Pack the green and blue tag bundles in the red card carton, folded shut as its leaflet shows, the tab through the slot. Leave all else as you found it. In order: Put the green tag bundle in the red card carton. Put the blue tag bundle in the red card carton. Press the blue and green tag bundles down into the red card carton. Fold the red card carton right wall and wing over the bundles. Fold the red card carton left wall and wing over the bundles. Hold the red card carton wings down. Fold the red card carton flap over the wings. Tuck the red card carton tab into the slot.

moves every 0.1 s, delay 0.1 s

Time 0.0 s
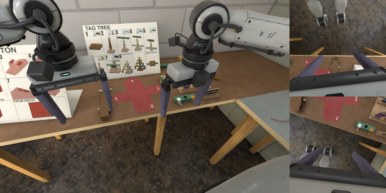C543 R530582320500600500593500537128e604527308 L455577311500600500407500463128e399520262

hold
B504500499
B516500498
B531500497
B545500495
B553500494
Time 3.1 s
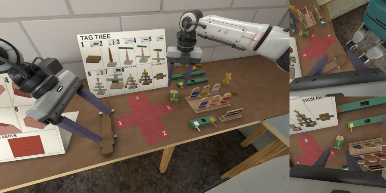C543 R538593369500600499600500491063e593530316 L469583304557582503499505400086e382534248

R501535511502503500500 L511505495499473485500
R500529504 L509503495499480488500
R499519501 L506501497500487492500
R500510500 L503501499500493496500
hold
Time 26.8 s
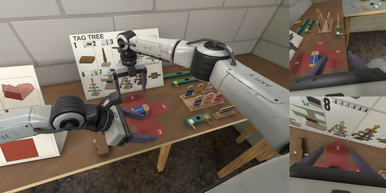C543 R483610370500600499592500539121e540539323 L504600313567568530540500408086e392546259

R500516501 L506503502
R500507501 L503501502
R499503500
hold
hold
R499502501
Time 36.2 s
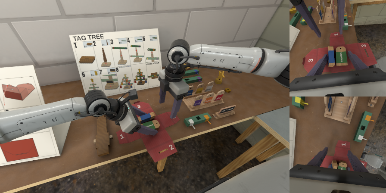C543 R526608340500600501541501409086e597540314 L505615327559576526541500409086e405551267

R502515498
hold
hold
hold
hold
L500503498
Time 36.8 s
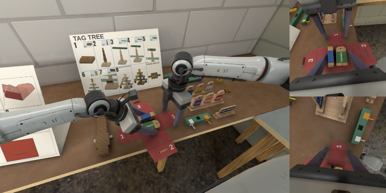C543 R528615337500600500541500409086e599542312 L506615328559576526541500409086e405551267

L500501497499500502492
L501501496
L502501496
hold
hold
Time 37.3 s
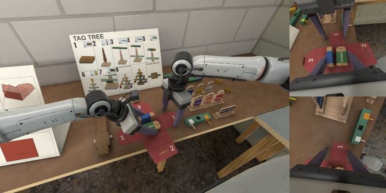C543 R528615337500600500541500409086e599542312 L506615326558577526541500409078e405550268

hold
L500501499500501500482
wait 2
L500501500
L500501500500500500525
hold
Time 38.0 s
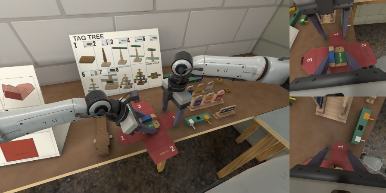C543 R528615337500600500541500409086e599542312 L506615326558577526540500408061e405550268

hold
hold
hold
hold
L500502501
L500505502
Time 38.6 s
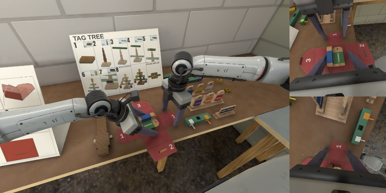C543 R528615337500600500541500409086e599542312 L506615326558577526540500408085e405550268

L501507502
L501509502
L501511502
L500511501
hold
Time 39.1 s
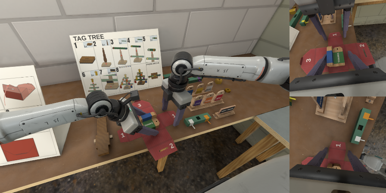C543 R528615338500600501541501409086e599542313 L507615327559576526540500408086e406551268

hold
R503504503499500500500 L499509500
R505507505 L499507500
R504507504
R501504502500501500497
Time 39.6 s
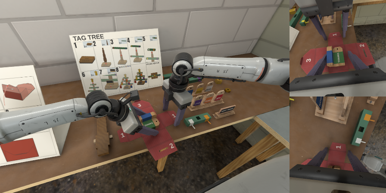C543 R530616339500600500540500409086e599542312 L507615327559576526540500408086e405551268

R500502501500501500496
hold
hold
R500502501499500500497
hold
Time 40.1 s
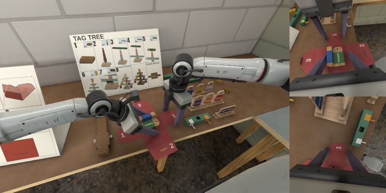C543 R530617339500600500540500408079e600543312 L507615327559576526540500408086e406551268

R500502500500500500497
hold
R500502500499500500497
hold
R500501500500500500497
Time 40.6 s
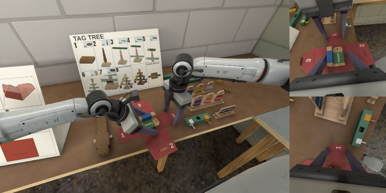C543 R530617339500600500540500408074e600543312 L507615327559576526540500408086e406551268

R500499500
R500495500
R498490500
R497487499499500501496
R494484498498500503508
R491483496496500506500
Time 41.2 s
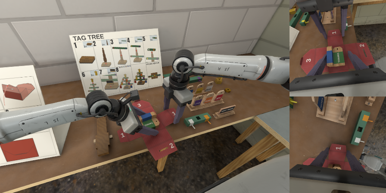C543 R529613338499600500540500408075e600542312 L507615327559576526540500408086e406551268

R489486495494500511500
R487488494493500516500
R485491493491500520500
R484494493490500522500
R483497492488500524500
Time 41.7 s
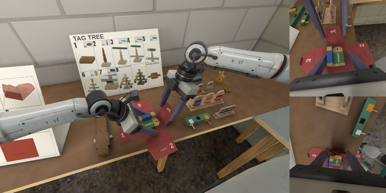C543 R523605336473595488540500409075e606542308 L506615327559576526540500408086e405551268

R483499493487500526500
R486501494488500526500
R489502496490501522500 L499505500e502496502
R494502498495501512500 L499493500
R498501500499500503500 L500479500
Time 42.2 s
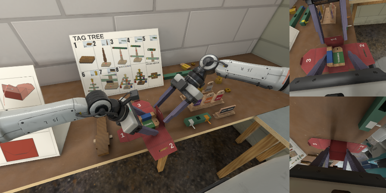C543 R515604332436571471541500409075e613547301 L506615327559576526540500408086e405550268

R500501500500500500500 L504461499499500502500
L507454495
L516456484499500503500
L524466477498500504500
L533479488498500504500
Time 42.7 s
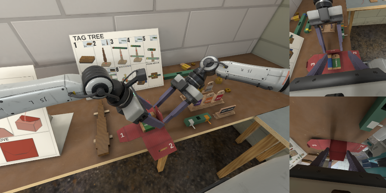C543 R515604332434569471540500409074e613548300 L511594322555580525540500409086e407538270

L536493504498500503500
L523507507499501502500
L505517502
L490519496
L483518493
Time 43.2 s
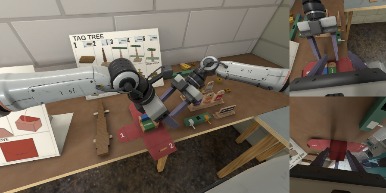C543 R515604332434569470540500409074e613548300 L522595322552583522540500408086e419534275

L486519494
R500501500500500500511 L492520497
L497514499
hold
L499501500
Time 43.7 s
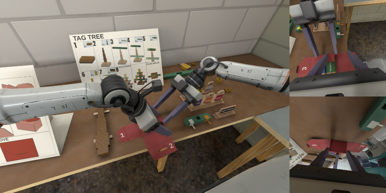C543 R515604332434569471540500409075e613548300 L517603319552582523539500408086e414538273

hold
hold
R499501500 L499498500
R492505497501500498500 L496488499
R485511493502500496500e493500507 L489480496499500502500
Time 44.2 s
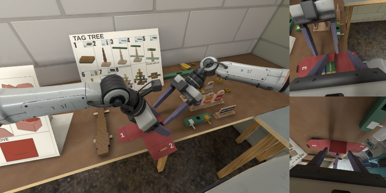C543 R515605332434569471540500408086e613548300 L516602319552582522540500408086e414538273

R477515490502500495500e489500511 L471485489495500511500
R474518489503500495500 L453497484491500520500e497471496
R480517492502500495500 L445507486489500523500e501473497
R489513495501500497500 L444514491489500524500e508481501
R495510498 L449525501489500525500
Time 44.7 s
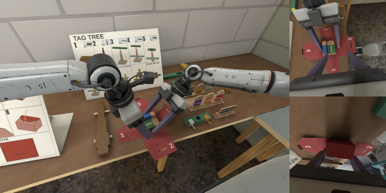C543 R504613327441576473540499409086e607549306 L495599314527596511540500408086e411527271

R499509499 L457533510490500523500
R501507500 L473533510494500515500
R501506500500500499500 L489527505498500506500
L497516501
L499505501500500501500
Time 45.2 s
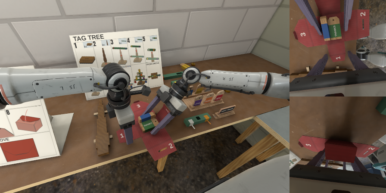C543 R503615327441576474540500409085e606550307 L480614316500600499540500408086e420529275

L500501501
hold
hold
L499504500500499499500
L498507500
